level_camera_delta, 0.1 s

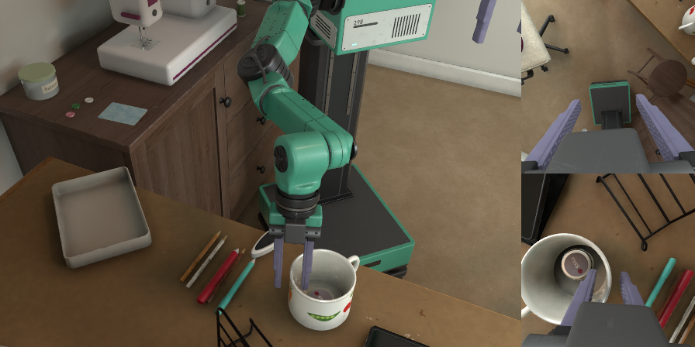R 55 710 536, -2 96 -27, -100 0 8, 34. L 402 388 801, 0 100 0, -94 0 -34, 80. Camera 774, 0 66 75, 100 0 0

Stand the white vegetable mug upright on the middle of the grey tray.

R500500500500500500466 L500500500500500500500
